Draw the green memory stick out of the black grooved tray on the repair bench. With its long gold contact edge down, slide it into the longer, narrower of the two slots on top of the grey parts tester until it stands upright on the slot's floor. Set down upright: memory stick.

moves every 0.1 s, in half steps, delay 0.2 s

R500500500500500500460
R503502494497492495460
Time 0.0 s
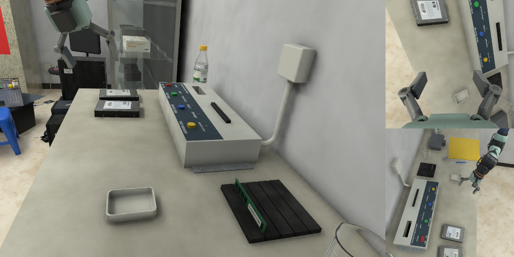C526 R445534398528591531596470499096e422509309

R510504485490480488460
R518508472478466481460
R524512461469452475460
R529514452461440472469
R532516448456434472500
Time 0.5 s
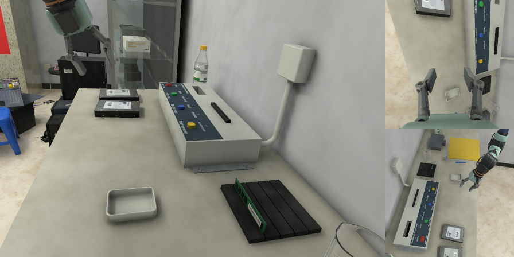C526 R447535394532591527590462520054e422509307

R532516448454432471500
R532518446449430473500
R532518448449432477500
R532516448446432480500
R532518448444432482500
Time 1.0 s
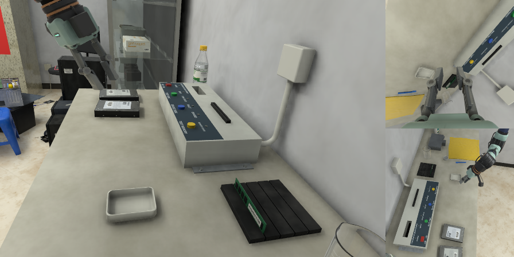C526 R456539380543590513549465580031e422511301

R532518448441432486500
R531518450441434488500
R532518448441432492500
R530520448440436494500
R531520450438436495500
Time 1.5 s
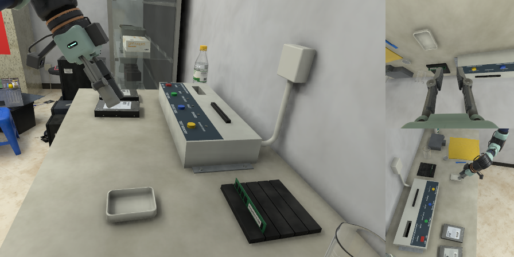C526 R464544367552585497488511599031e422512296

R531520450436436499500
R529520452437438501500
R529522450435438505500
R529522452434440507500
R529522454434442509500
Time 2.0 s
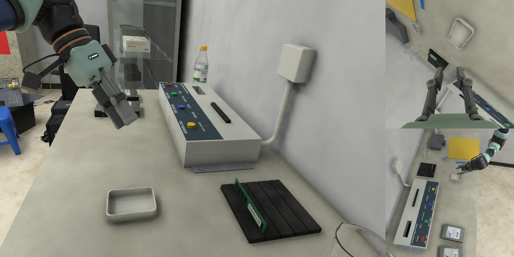C526 R472550354559579483440557556031e422512290

R527524451432442511500
R527526451430444512500
R526528455429444516500
R526530455431446519500
R524530457432448521500
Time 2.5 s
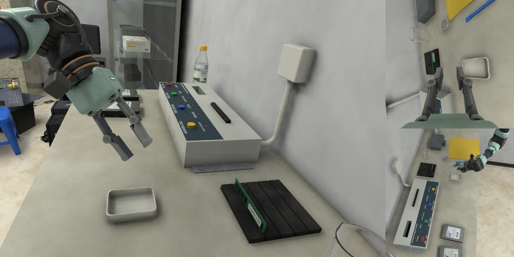C526 R480556341565570469424561479031e421513286

R524530461432452521500
R521532467436456521500
R516528472447464519500
R511524479459474516500
R506516489474484511500
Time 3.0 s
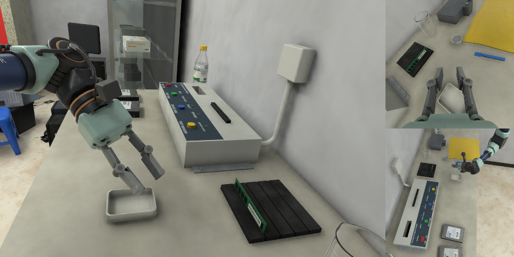C526 R487564331568560458438516423031e421513285

hold
R500500500498498500500
R500500500500500500500
R500500500
B501503497
B503510488
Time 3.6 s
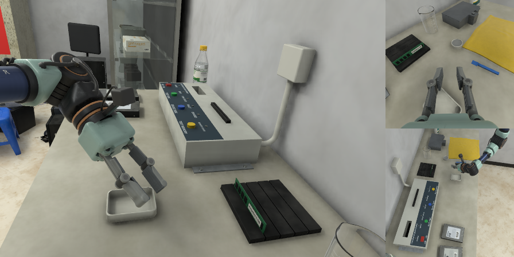C526 R488567329569557456446500416031e421513285

B505520476
B508530463
B512538452
B515546443
B517553434
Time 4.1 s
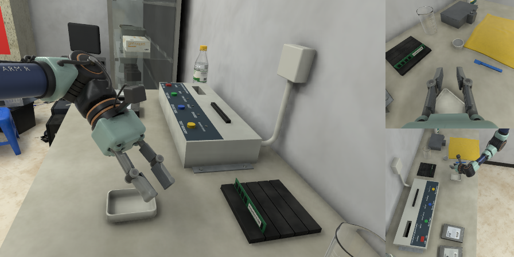C526 R491567333565558451440500420031e422513293

B519559427
B521562423
B521563421
B522564420
B521564420
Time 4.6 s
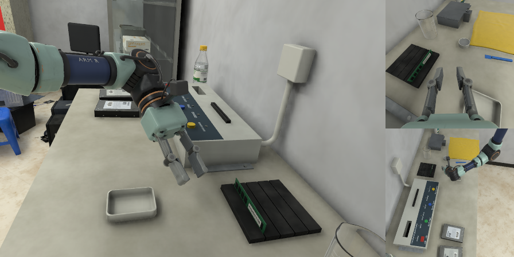C526 R506567344551558436421500438031e428513321

B520560426
B519556429
B517551436
B513543446
B510534458
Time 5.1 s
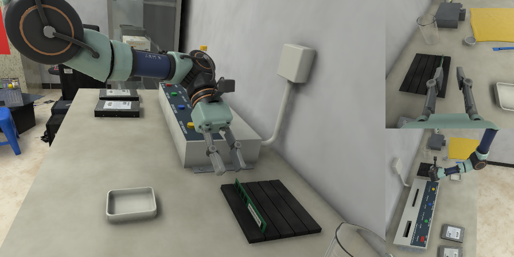C526 R525567351531558424408500462031e444513351

B507525469
B504516480
hold
hold
hold
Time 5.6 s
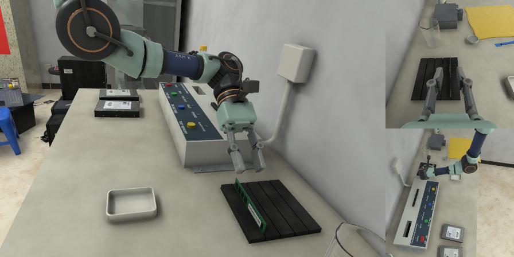C526 R533567352522558421404500474031e455513364

hold
hold
R500502498500500500488
R503510492
R506522485
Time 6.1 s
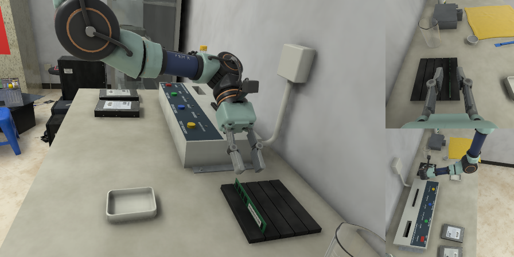C526 R533567352522557421404500474031e455513365

R507536479500502500500
R507548481
R506552487500502500500
R501548494
R500536500
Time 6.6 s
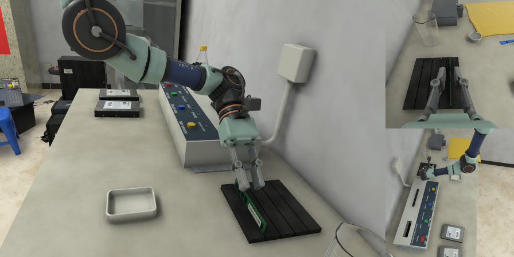C526 R534576348520557420403500475019e457512366

R498526500
hold
R500504500
hold
R500500500502500500482
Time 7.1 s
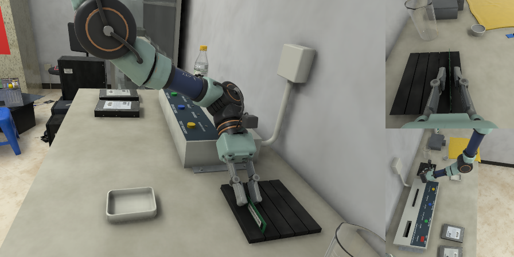C526 R535583347520557420403500475019e462512367

hold
hold
hold
hold
hold
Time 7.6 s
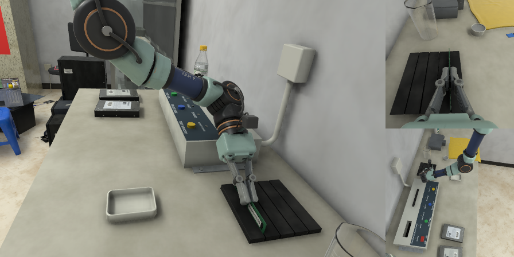C526 R535583347520558421403500475003e461512367

hold
hold
R500492500
R500484500
R500476500
R502468500503502496500
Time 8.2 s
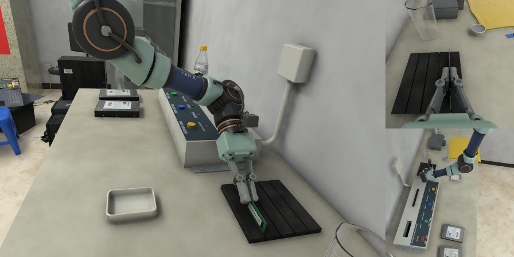C526 R535582347520558421403500475002e461512367

R500458502512502490500
R499448504523504481500
R499446506538508471500
R503448510552512461500
R502452512556516457500
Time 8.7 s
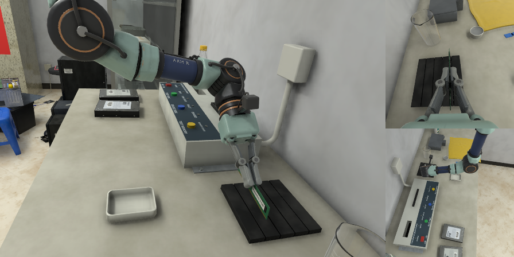C526 R535571348524566429403512478002e453513364

R502454516558520458500
R501454520560524460500
R501454524564528463500
R502458531563530466500
R501462536565534469500
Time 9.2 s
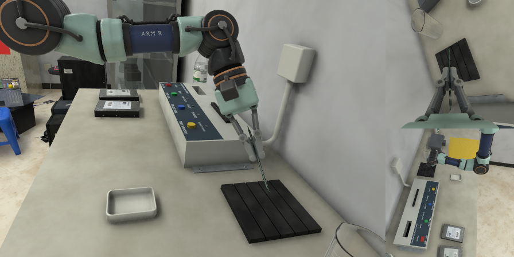C526 R535558353542583463414550513002e436511360

R498466544569538471500
R499470548568540475500
R498478554567542481500
R498486558571546486500
R496494560572548492500
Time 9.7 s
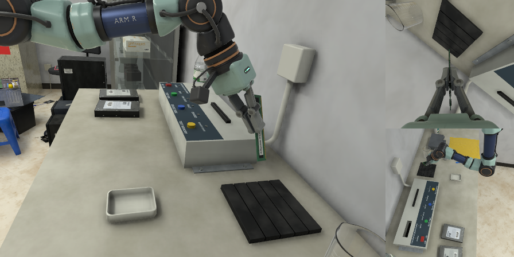C526 R535549363557582497441544568002e426509361

R497498562571550498500
R497500566572552506500
R495502566571550514500
R493502566567550524500
R493502566566550532500
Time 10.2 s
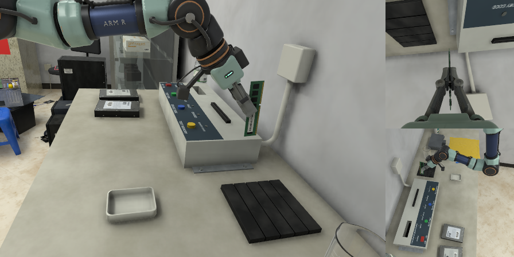C526 R534547378563576517479496598002e421507359

R495502566565548539500
R495504566563544543500
R495504564558538549500
R493502562553534556500
R494502560548530559500
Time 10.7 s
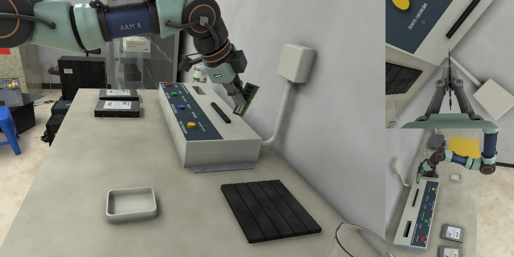C526 R532547396551577538535441573002e427509357

R492504559544524561500
R492506559543520565500
R492506557541516568500
R492510555535510570500
R492514553531506569500
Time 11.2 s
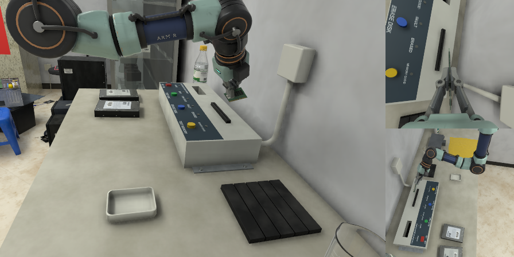C526 R530548412521576561580451535002e441512361

R493522551525502564500
R493532548520498555500
R495538536515498538500
R497538520507498523500
R495534507503498510500
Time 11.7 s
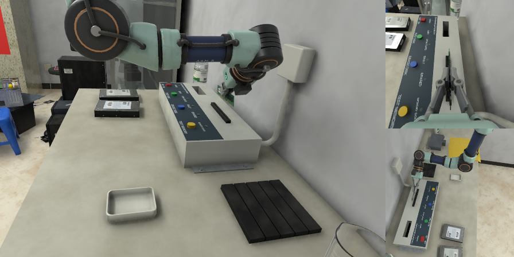C526 R528553425484561578597494524002e461512365

R499522504
R498514500
hold
hold
hold
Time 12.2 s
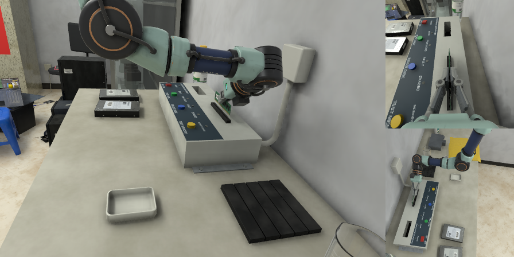C526 R528559427480558579597500525002e466511366

R500502500
R498506500
R498508502500500502500
R498510502
R500508500
R500506498
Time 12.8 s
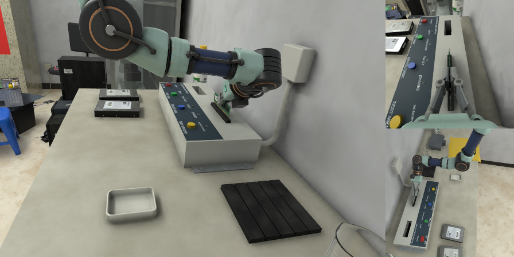C526 R527561427479558579597500525002e466511366

R500504500
R500504500
R500506500
R500506500
R500506500
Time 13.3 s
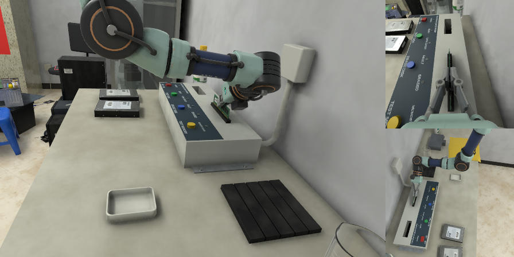C526 R527562427479558579597501525002e466511366

R500506500
R500506500
R500506500
R500506500
R500506500
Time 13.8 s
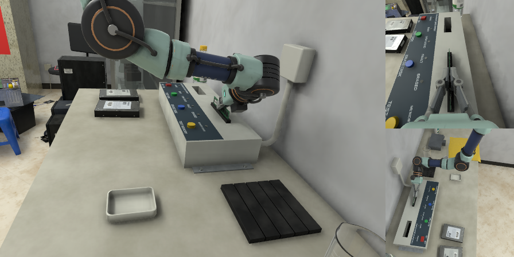C526 R527564427479558579597501525002e467511366

R500500500
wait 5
R500500500500500500514
hold
R500500500500500500503
hold
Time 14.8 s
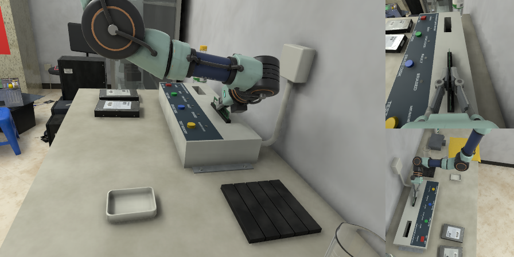C526 R527564427479558579597501525010e467511366

hold
hold
hold
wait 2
R500500500500500500494
hold
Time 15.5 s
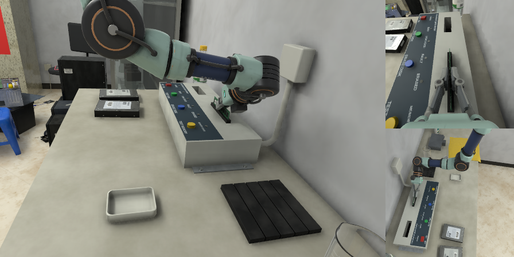C526 R527564427479558579597501525006e467511366

hold
hold
hold
hold
hold
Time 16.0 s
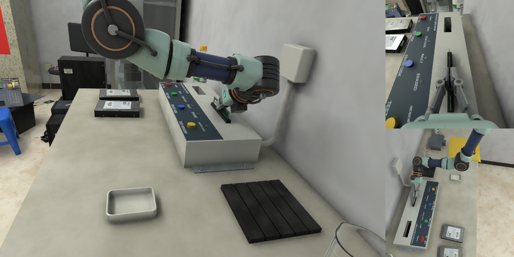C526 R527564427479558579597501525003e467511366

hold
R500500500500500500514
hold
R500500500500500500503
hold
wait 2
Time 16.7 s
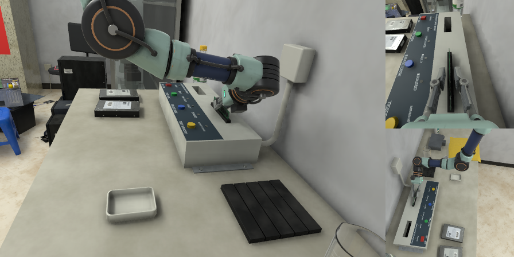C526 R527564427479558579597501525019e467511366

hold
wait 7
R500500500500500500517
hold
hold
hold
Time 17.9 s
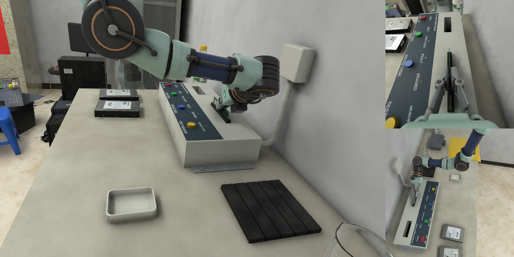C526 R527564427479558579597501525009e467511366

hold
hold
R500492498500500500523
R501476494
R504458486
R505442477
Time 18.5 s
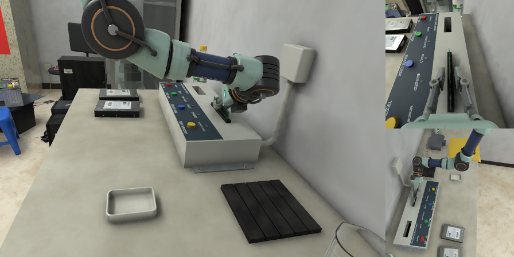C526 R527564427479558579597501525023e467511366

R509434467500500500500
R510434461
R510440461
R508452469
R505468478
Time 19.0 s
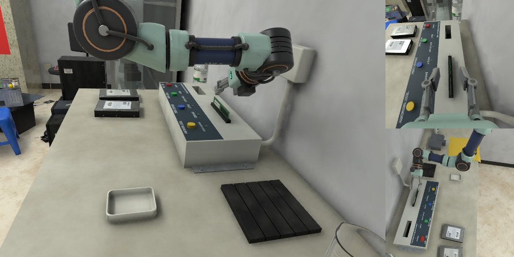C526 R529549420480558579597500524045e465512365

R503484490
hold
hold
hold
hold
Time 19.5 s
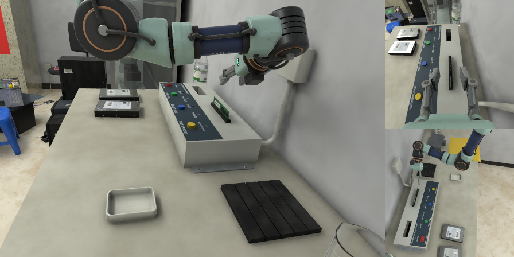C526 R530542415480558579597500525045e466512364

hold
hold
hold
hold
hold
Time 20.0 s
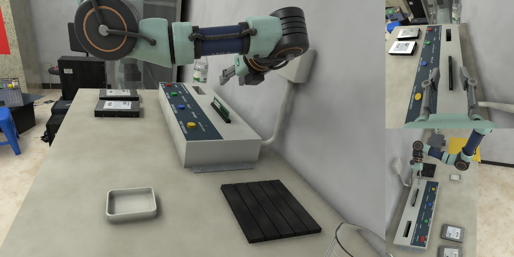C526 R530542415479558579597501525045e466512364

hold
hold
hold
hold
hold
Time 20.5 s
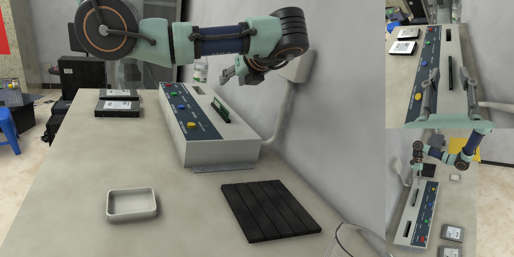C526 R530542415479558579597501525045e466512364

done
